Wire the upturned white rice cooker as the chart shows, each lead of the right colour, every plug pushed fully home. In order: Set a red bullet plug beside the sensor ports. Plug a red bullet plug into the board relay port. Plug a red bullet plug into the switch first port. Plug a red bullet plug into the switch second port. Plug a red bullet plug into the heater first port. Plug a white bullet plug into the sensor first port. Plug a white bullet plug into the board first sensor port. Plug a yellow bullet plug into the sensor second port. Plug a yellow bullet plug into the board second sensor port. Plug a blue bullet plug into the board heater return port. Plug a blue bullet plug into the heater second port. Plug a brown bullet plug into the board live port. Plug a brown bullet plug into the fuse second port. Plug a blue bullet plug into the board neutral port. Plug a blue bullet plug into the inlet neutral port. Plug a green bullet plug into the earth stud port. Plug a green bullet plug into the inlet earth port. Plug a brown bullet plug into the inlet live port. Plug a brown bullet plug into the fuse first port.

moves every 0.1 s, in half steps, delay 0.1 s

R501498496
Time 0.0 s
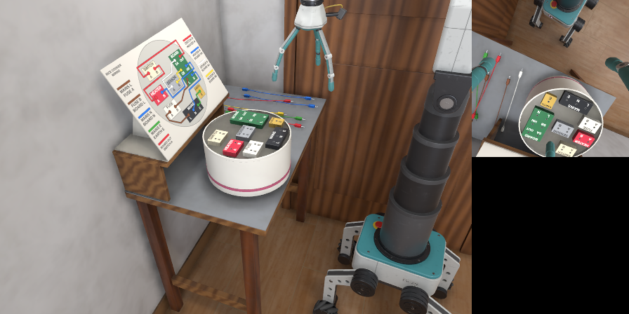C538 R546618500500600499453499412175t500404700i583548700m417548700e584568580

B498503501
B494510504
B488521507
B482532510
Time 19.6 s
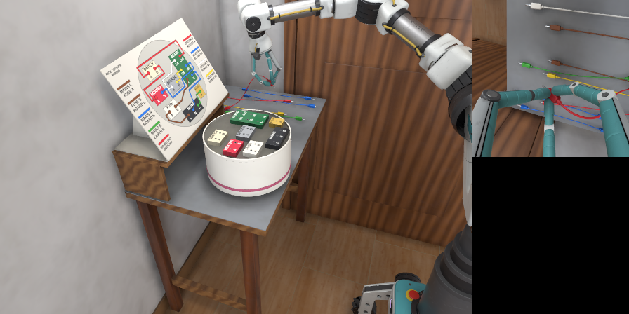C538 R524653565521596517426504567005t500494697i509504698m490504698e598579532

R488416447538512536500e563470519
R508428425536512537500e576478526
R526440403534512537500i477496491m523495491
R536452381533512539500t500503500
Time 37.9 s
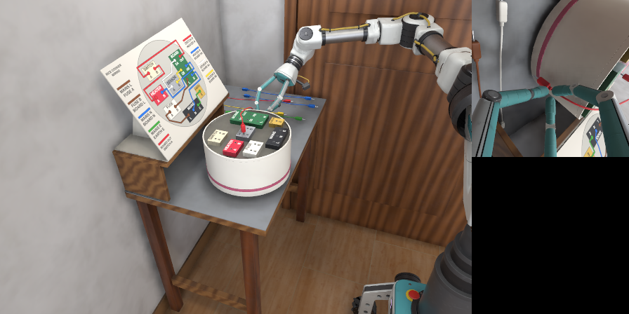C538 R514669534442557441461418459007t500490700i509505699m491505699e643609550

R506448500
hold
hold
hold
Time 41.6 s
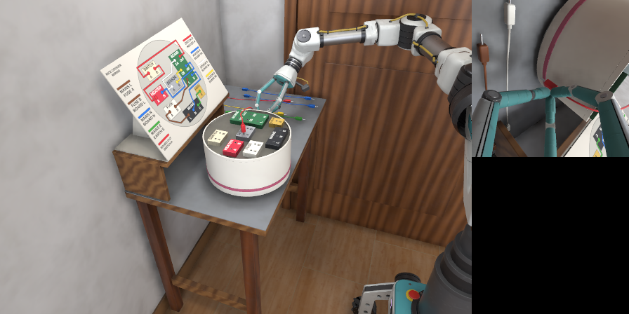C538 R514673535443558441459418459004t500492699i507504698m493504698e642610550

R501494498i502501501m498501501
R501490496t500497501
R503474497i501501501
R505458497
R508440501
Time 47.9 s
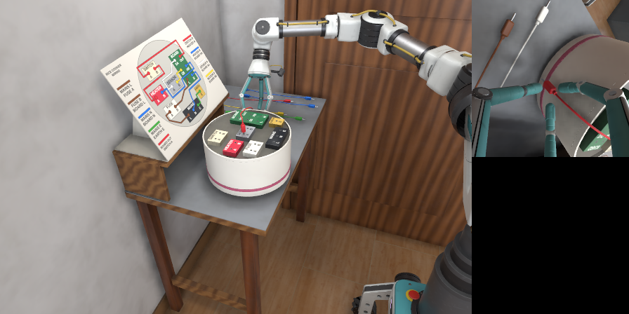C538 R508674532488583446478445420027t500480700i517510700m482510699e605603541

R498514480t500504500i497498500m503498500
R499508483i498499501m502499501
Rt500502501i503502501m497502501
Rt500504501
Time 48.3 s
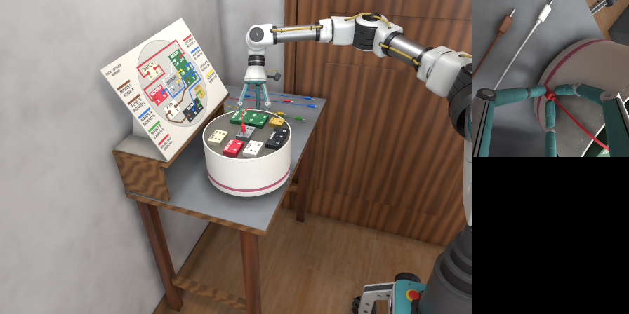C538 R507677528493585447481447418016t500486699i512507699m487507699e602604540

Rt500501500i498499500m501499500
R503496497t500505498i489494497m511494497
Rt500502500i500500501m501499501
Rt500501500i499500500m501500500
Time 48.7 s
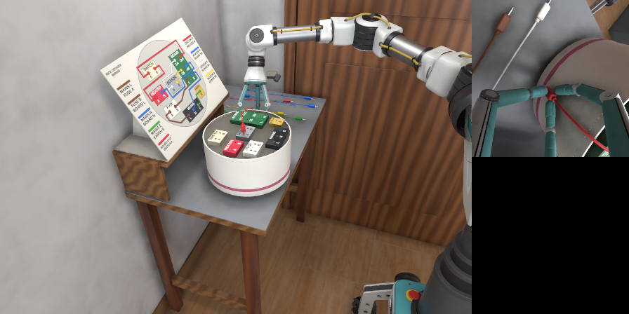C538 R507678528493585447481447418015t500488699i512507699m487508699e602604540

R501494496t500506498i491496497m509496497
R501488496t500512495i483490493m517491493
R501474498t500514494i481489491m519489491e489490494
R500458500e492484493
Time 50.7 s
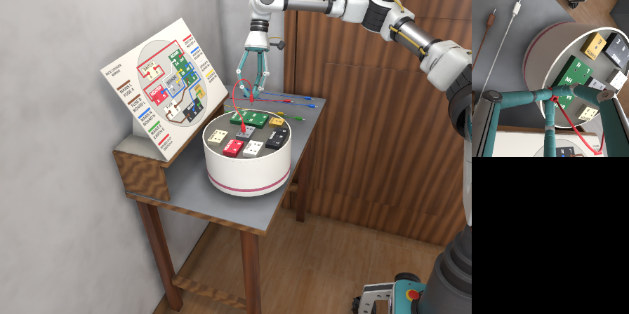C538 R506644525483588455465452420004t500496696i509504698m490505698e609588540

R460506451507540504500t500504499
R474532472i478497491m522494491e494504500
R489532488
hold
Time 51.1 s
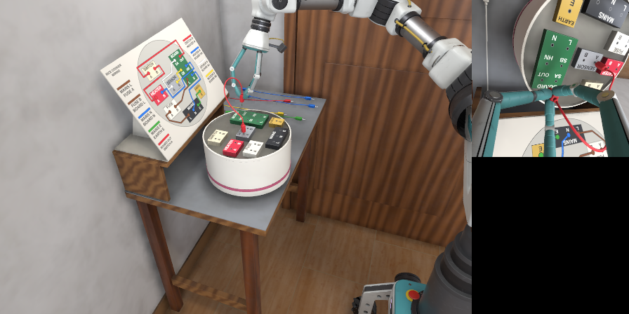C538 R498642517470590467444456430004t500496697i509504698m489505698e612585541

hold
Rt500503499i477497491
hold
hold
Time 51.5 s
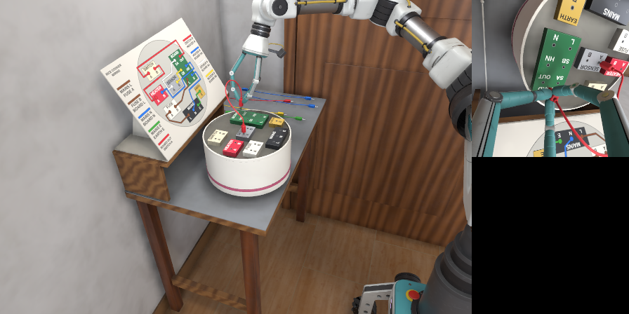C538 R498645517470589467444455430004t500496697i509504698m489505698e613585541

R501498498503500499500i477498491m522495491
R499500497506500496500t500502499
R494500498509500492500
R495502496511500491500m523495491
R495506496t500502500
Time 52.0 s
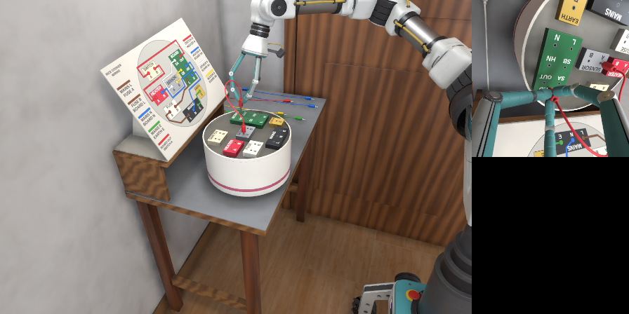C538 R498645517471591469443458429004t500496697i508505698m489505698e611585540

R499510497
R501512498
R501512498m523496491
R502510501i478497491
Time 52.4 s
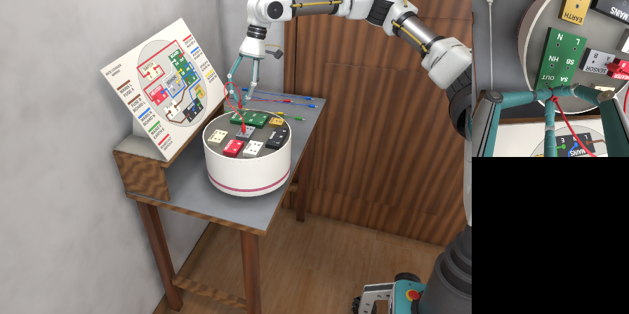C538 R497647518474592472442462428004t500496697i508505698m489505698e609584539

R503508499
R503508499t500501500
R501510498m523495491
hold
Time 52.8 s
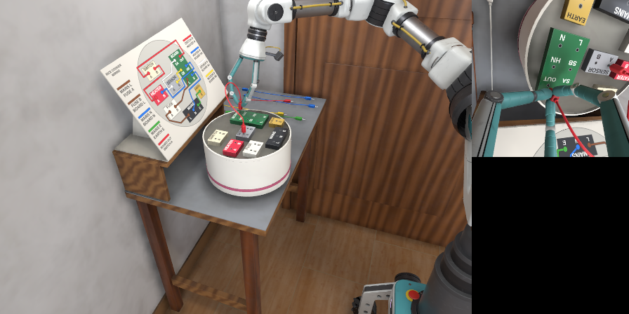C538 R497648518473592472442462428004t500496697i509505698m490506698e609585539

hold
hold
R501502496
R501496496
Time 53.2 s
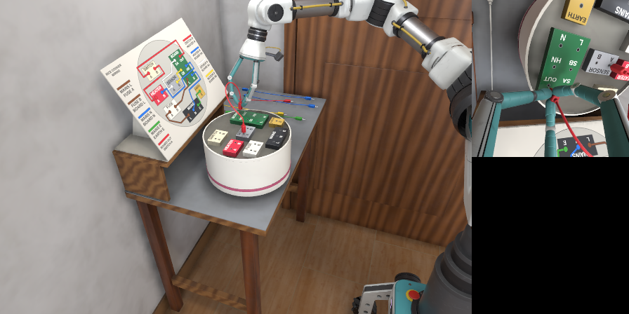C538 R497649518473592472442462428005t500496697i509505698m490506698e609585539

R501490498
R501486498
R501486496
R501488496502500501500
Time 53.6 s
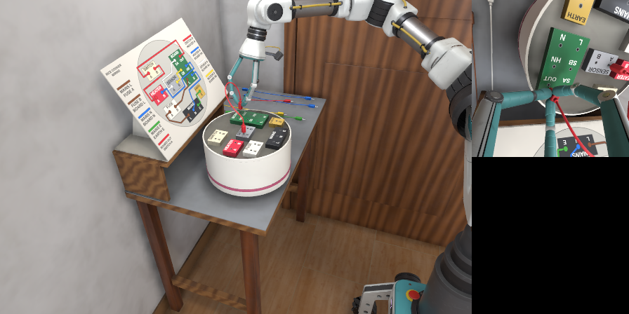C538 R497648518474592472442462428005t500496698i509505698m490506698e609585539

hold
hold
hold
R502498494501500496500i478497492
R503498492503500492500
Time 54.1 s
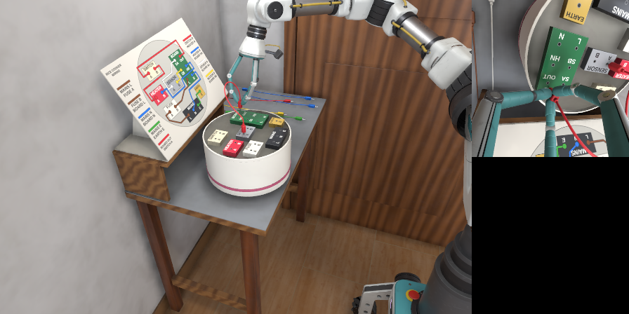C538 R497647518474593473442462428005t500496698i509505698m490506698e609584539

R502500494503500492500
R499504496502500494500e482494490
R501506496
R501506496
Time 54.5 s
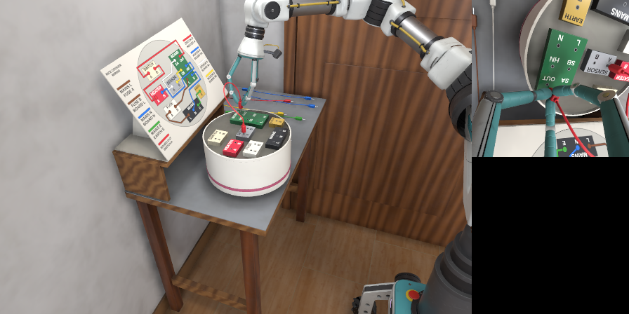C538 R497647518477594474441465427005t500496698i509505698m490506698e607584538

R502506494
R501508496
R501508496
R501508498
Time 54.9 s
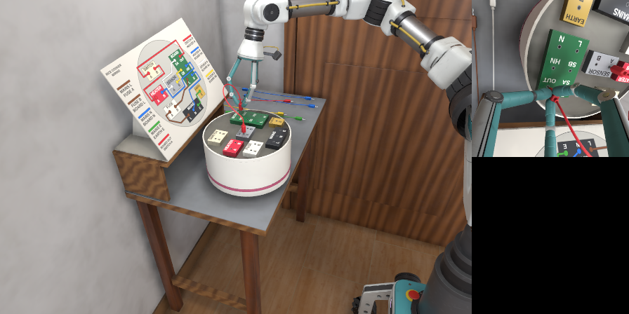C538 R497649517478594474441466427005t500496698i509505698m490506698e606583538

R501506498
hold
hold
hold
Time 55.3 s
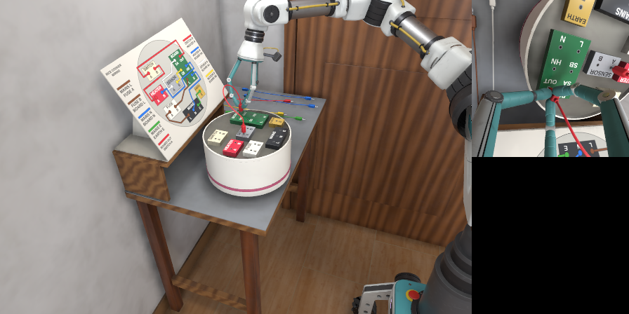C538 R497650517477594474441466427005t500496698i509505698m490506698e606584538

R501500496
hold
Rm524495490
R501502496i477497491
R503504497
R501510496m525495490
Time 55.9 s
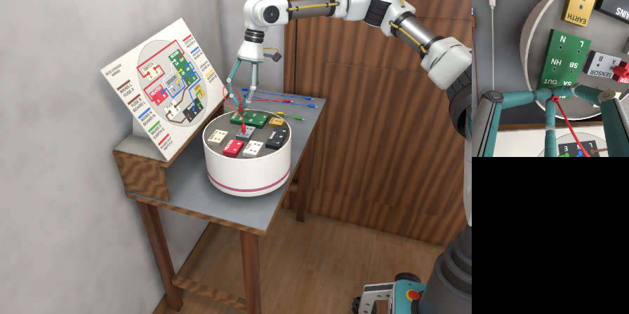C538 R497650517477594474441466427005t500496698i509505698m490506698e606584538

R501514496i476497491
R501518496t500502499
R501520496i475496491m526494490
R501522496m526494489
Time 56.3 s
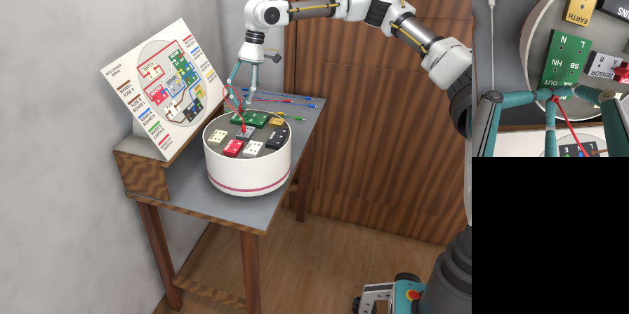C538 R497651517477594474441465427004t500496697i509505698m490506698e606584538

R501520496t500504499i471494488m530492487
Rt500505498i469493487m531491486
Rt500506498m532491486
Ri470494488m531492487
Ri469494487m531492486
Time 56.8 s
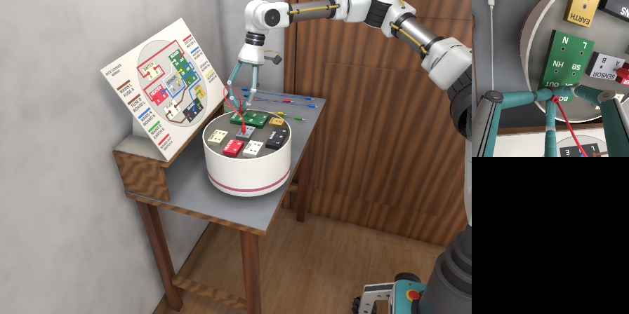C538 R498652517477594474441465427004t500497697i509505697m490506698e606585538

hold
Rt500504498i478493491m523492490
R501506496t500501500i492498498m508498498
R502500494t500499500i500500501m500500501
Rt500499500i501501500m499501500
R500496494t500498500i501501500m499501500
R502484494t500497500i502502499m499501499
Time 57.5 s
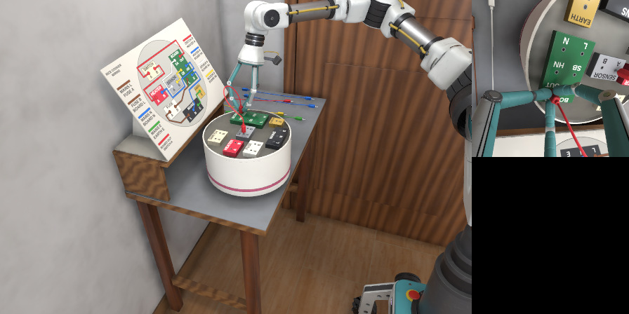C538 R498653517478594474441466427008t500495697i510505698m488507698e606585538

R500474494t500492501i505504500m496503500
R501466496t500489502i505503501m494504501
R503462497t500491502
R503470497t500495501i501501501m499501501
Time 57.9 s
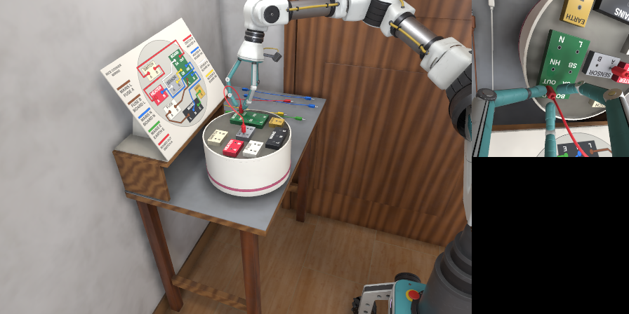C538 R497649517477594474441466427023t500485698i515509698m482510699e606584538

Rm502499501
Rt500499500
Ri501500500
R503498499
hold
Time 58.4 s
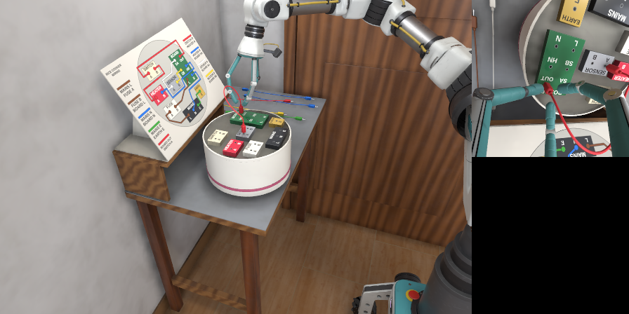C538 R498646517478594474441466427025t500482699i516509699m483510700e606583538

hold
R503476499t500496501i503502501m497501500e496488494
R504456495500506500500
R503446467504532495500t500497500
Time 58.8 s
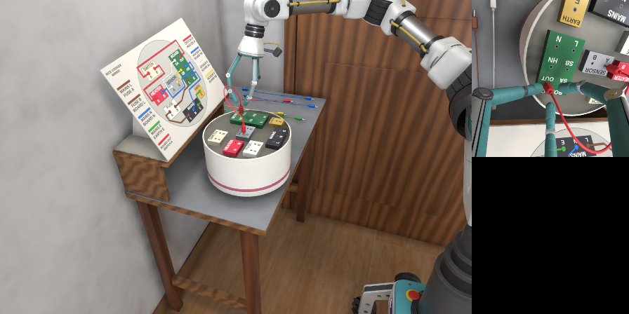C538 R498645517478594474441466427029t500479700i518510700m482510700e606583538

R505454436510562491500
R502466420513588487500e490438467
R500472420514602490500e482432458
R501480429512608496500e480432453
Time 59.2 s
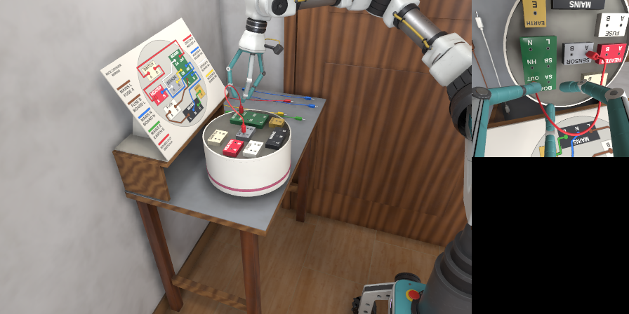C538 R498638509475596487418472451032t500478699i519511700m481511700e606575534

R501486433512612502500e475434447
R503488434512612508500e476432441
R503488434512612515500e466434432
R502488431512610521500e464436425
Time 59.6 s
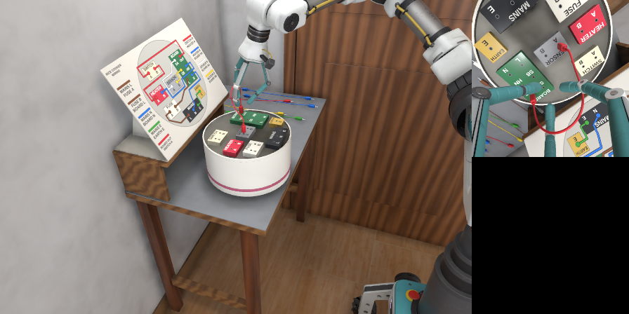C538 R498636499474596510404473507032t500478699i519511700m481511700e603563526

R502488431510610527500e453452425
R501492427510608533500e446466427
R505500423511602537500
R505522436510580533500
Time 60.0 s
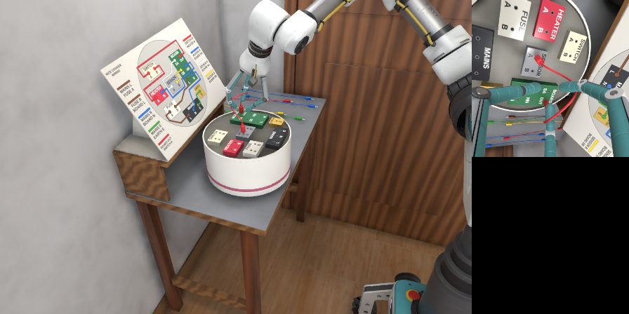C538 R498634489474591533430458558032t500478699i519511700m480511700e596553513

R505542455507556523500m500500499
R502550475504530514500
R501546490
R502528494
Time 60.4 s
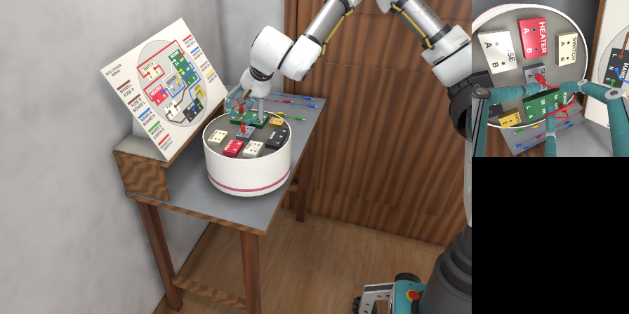C538 R499639483474586545457448574033t500478699i519511700m480512699e588551503

Rm501499500
hold
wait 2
R501504498t500504500i497498499m504497500
R500512500t500505498i492495497m507496498
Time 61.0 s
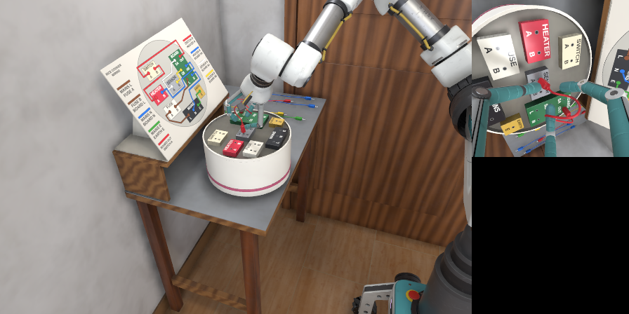C538 R499643483474585545458448574032t500478699i519511700m481512699e587553503

R501520503t500501500i498499500m501499500
R501526503t500503499i497498499m504498499e492512504
R499528502t500510498i488493496m513492496e489512501
R498528499t500501500i498499500m502499500
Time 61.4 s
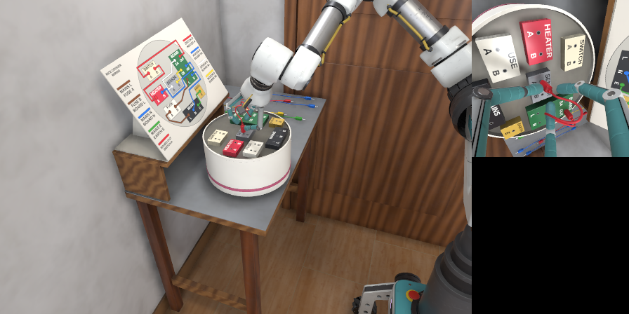C538 R499646483474585545458448574023t500481699i515509699m484509699e586554504

R497524497t500496502i505503502m495502502
R499522497t500493502i508503503m491504503
R499514497t500498501i505502502
Ri501500500m499500500
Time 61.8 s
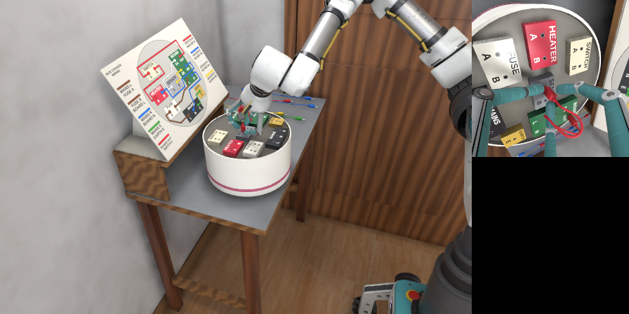C538 R498651483474585545458448574023t500482699i515509699m484509699e584555504

R503498497m501500500
Rt500503500i497498500m503498500
Rt500505500i496498500m505497500
Rt500505500i496498500m505497500
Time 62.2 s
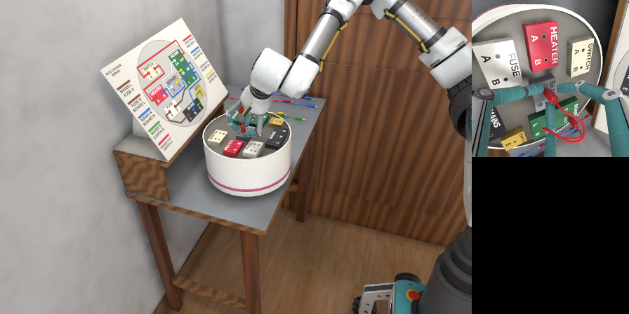C538 R498652483474585545458448574024t500482700i516509699m484510700e584556504

Rt500505500i495497500m505497500
Rt500504499i496498499m505497498
Rt500510497i489494496m512493495
R501498498t500515494i483490492m519489492
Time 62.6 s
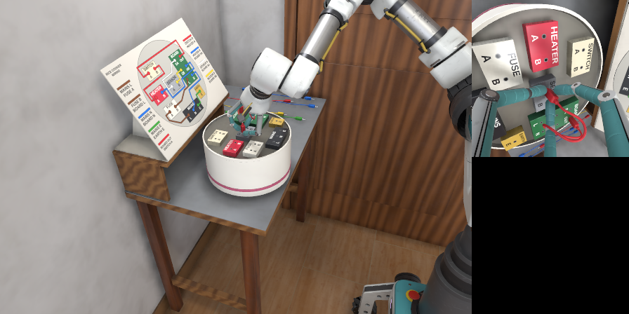C538 R498652483474585545458448574013t500487700i511506700m488507700e584556504

Rt500516494i480489491m521488491
hold
Ri481490492
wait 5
R501496498
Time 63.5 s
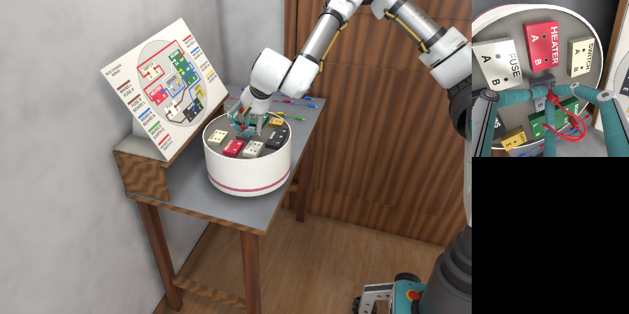C538 R498652483474585545458448575009t500490699i509505699m490505699e584556504

R501494498
R501490498
R501488498
R501484498500500500500t500517494i479489491m523488490
R501480498t500519493i476487489m525487488
R501478498t500521491i473486487m528485486
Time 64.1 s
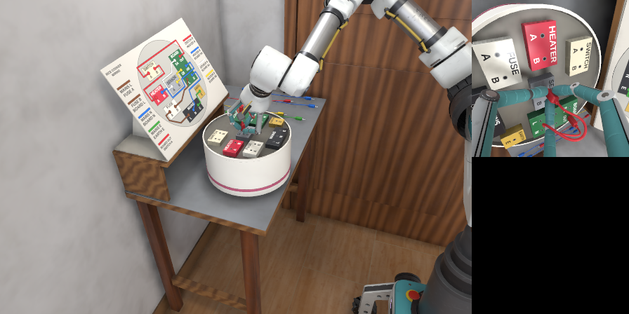C538 R498651483474585545458448575009t500490699i509504699m490505699e584556504

R501476496t500512495i481490492m520490491
R501468496t500505498i482494493m518493493
R503466497t500489505i501505502m498504502
R503472497t500490505
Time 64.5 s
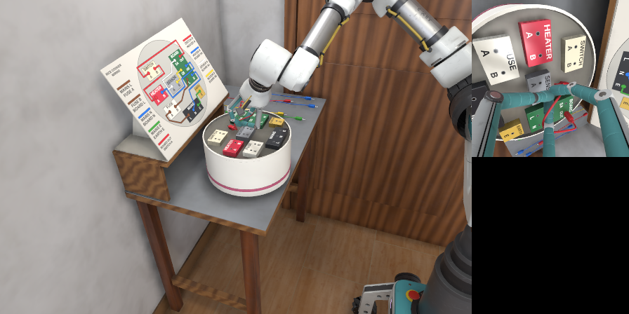C538 R498646483474586545458448575000t500500695i508500698m493501698e585554504

hold
hold
hold
hold
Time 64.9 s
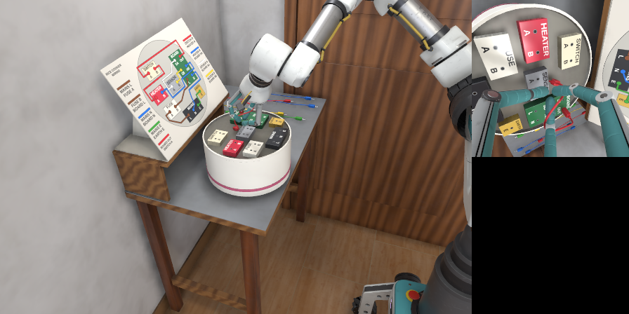C538 R498644483474586545458448575007t500490699i508505700m491505699e586553504

R503494499t500497500i502501500m498501500
R503490499i503502500
R506480500t500492500i507504500m493504500
R510470501t500488500i511506500m489506500e513488500
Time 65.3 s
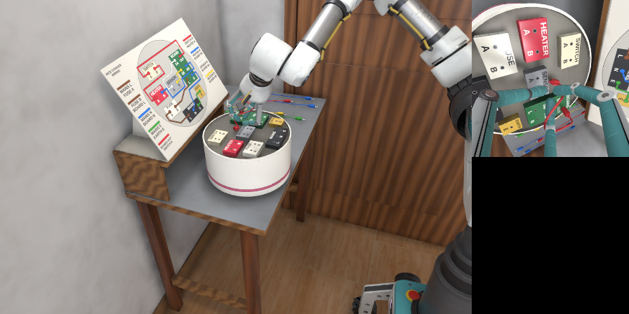C538 R498643484474585545458448575012t500487699i511506700m489506700e587553504

R516456503
R520444504
R521436505i502501500
R522434503e525492515
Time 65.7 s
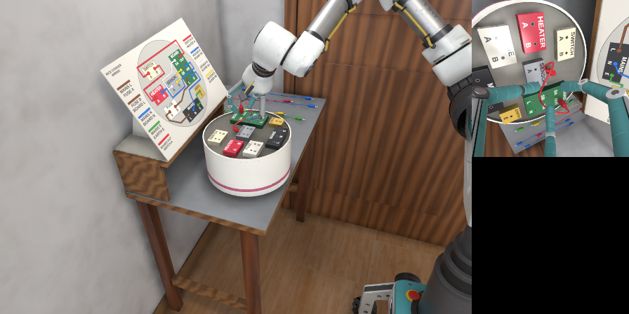C538 R500637484474585545458448575035t500476699i520511700m479512700e590550504

R522438503e518504523
R520446503e514506522
R516456503
R513466500
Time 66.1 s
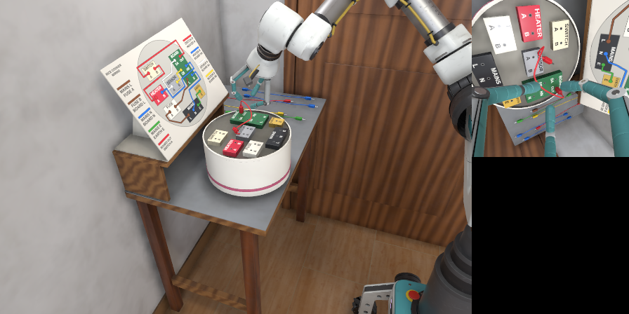C538 R504627486474586545458448575036t500476699i521512700m479512700e594549507

R509478497
R505488497
hold
hold
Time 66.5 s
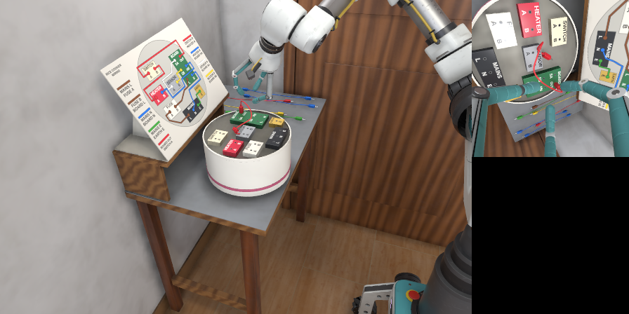C538 R505623486474586545458448575036t500476699i521512700m479512700e596548508

hold
R494502494506484487500t500494500i505503500m495503500
R485504489513466475500t500489500i510506500m490506500
R476508483521444456500t500485500i513508500m487507500
R472508482527426446500m491505500
